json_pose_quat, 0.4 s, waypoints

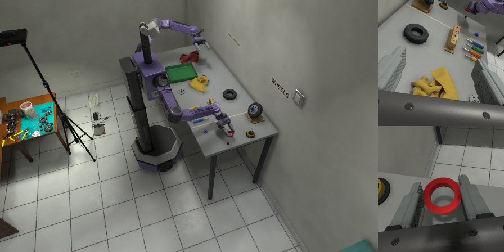R 395 -692 88, 19 -81 -55, -97 -24 1, 50. L 582 96 293, 0 -93 -36, -97 -9 22, 94. Base. Camera -376 -1651 1523, 28 60 -75, 90 -43 -2
{"right": {"position": [0.395, -0.692, 0.088], "rotation": [0.296, 0.694, -0.542, 0.369], "gripper": 0.050}, "left": {"position": [0.582, 0.096, 0.293], "rotation": [0.446, 0.648, -0.508, 0.351], "gripper": 0.094}, "base": [0.000, 0.000, 0.000]}

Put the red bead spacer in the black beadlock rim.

{"right": {"position": [0.552, -0.715, 0.131], "rotation": [0.216, 0.785, -0.397, 0.424], "gripper": 0.040}, "left": {"position": [0.582, 0.096, 0.294]}}
